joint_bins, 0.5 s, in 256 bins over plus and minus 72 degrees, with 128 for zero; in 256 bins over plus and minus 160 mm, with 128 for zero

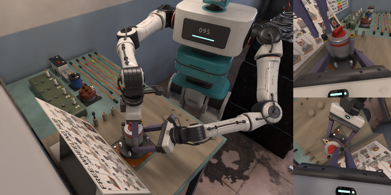R joints 88 6 -80 48 82 -96 99, 595 -65 998, 0 0 -100, 83 55 0, 22. L joints 48 22 -63 76 93 -39 130, 559 -74 890, 24 -83 -50, -96 -27 0, 95. Torso joints 409. Base. Camera 964 210 1602, -62 -38 -68, -53 85 1

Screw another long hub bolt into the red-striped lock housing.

129 128 126 128 130 129 22 44 128 128 128 128 128 128 128 171 128 128 128 128
